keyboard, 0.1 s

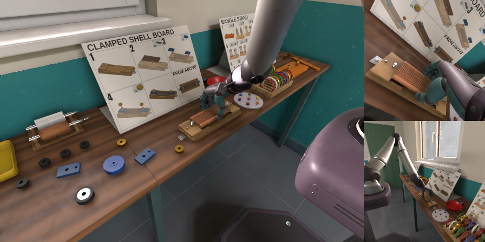R 115 404 541, 2 100 3, -66 -1 76, 53, tips 16 12 124, 21 80 125, 4 80 125, -13 80 122, -28 76 109. Base. Camera 446, 1 64 77, 100 -2 0

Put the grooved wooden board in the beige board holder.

> f1 j1 x15
